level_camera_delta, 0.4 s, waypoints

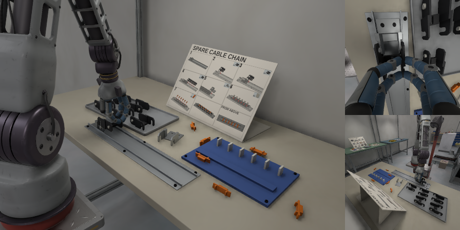R -187 441 916, 10 99 9, 73 -13 67, 2, tips 18 -7 146, 18 10 147, -18 7 146, -18 -6 145. Base. Camera 1341, 1 42 91, 100 -3 0

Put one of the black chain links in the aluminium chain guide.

R500511500500500500498t500525485i500458470m500461471r500534477 B500500500
